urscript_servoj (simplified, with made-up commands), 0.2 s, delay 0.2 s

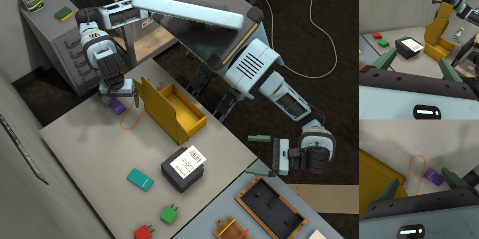R joints 124 19 -77 96 -87 99 30, 496 -31 137, 6 7 -100, 75 -66 0, 110. L joints -4 40 72 122 -48 85 -50, 297 441 168, 60 -77 -22, -79 -61 -1, 110. Torso joints 358. Base. Camera 725 563 1116, -32 -35 -88, -74 67 0
right: servoj([2.1703, 0.3256, -1.3387, 1.6820, -1.5250, 1.7358, 0.5198])
right: rq_move(0)
left: servoj([-0.0693, 0.6989, 1.2517, 2.1265, -0.8392, 1.4783, -0.8749])
left: rq_move(0)
set_torso([0.358])
set_base([0.000, 0.000, 0.0000])

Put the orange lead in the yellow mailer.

right: servoj([2.0633, 0.3469, -1.4099, 1.7437, -1.6172, 1.6634, 0.5344])
left: servoj([-0.0693, 0.6989, 1.2528, 2.1270, -0.8385, 1.4783, -0.8742])
set_base([0.000, 0.000, -0.0001])
